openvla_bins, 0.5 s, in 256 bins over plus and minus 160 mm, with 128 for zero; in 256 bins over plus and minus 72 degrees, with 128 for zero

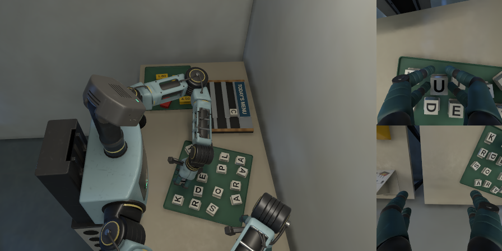R 181 325 833, 0 60 80, -8 -80 60, 112, tips 19 -66 131, 19 66 131, -19 66 131, -19 -66 131. L -34 213 1212, -37 51 78, 16 -79 59, 17, tips 19 18 129, 19 -15 128, -19 -24 131, -19 24 131. Base. Camera 1162, 0 -60 -80

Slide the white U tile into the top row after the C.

128 127 128 128 128 128 255 128 128 128 128 128 128 128 128 128 128 128 128 170 84 153 128 87 74 37 128 128 128 128 128 128 128 128 128 128 128 128 128 128 128
